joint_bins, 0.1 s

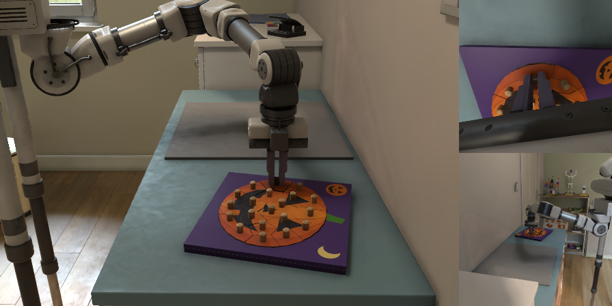R joints -4 110 103 92 70 78 -158, 655 -360 815, 0 0 -100, 96 -27 0, 10. Torso joints 507. Base. Camera 342 -1174 1229, 24 89 -38, 96 -26 -1

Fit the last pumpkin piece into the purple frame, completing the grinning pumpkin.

128 128 128 128 128 128 128 50 128 128 128 128
